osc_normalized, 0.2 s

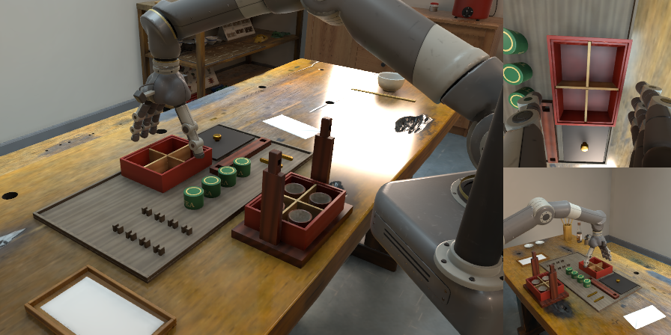R 642 438 90, 0 0 -100, 78 62 0, 152, tips 0 -92 176, 30 91 178, 0 91 178, -30 91 178. Base. Camera -400 562 567, 84 -27 -47, -29 -96 4

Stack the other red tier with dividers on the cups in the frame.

[0.000, 0.001, -0.033, 0.000, 0.000, 0.000, -1.00, 0.000, 0.036, 0.000, 0.000, -0.034, 0.005, 0.000, -0.026, -0.001, 0.000, -0.032, -0.002, 0.000, 0.000, 0.000]
